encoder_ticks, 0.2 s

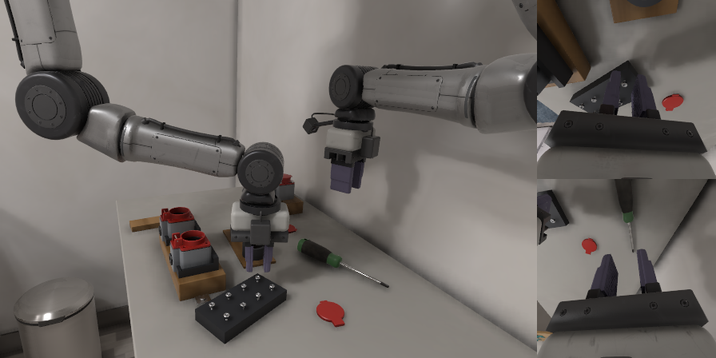R joints -6 39 -39 122 25 -90 -21, 261 -222 184, 0 0 -100, 94 -34 0, 30. L joints 1 1 -75 81 1 -80 96, 140 -96 55, 0 0 -100, 37 -93 0, 19. Torso joints 630. Base. Camera -353 -271 372, 91 30 -30, 33 -94 4
1985,2496,1602,3433,2335,1022,1804,30,2058,2055,1200,2966,2058,1134,3145,19,630,0,0,2048

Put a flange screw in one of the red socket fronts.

1985,2496,1602,3434,2336,1022,1804,30,2059,2054,1200,2960,2058,1139,3144,19,630,0,0,2048
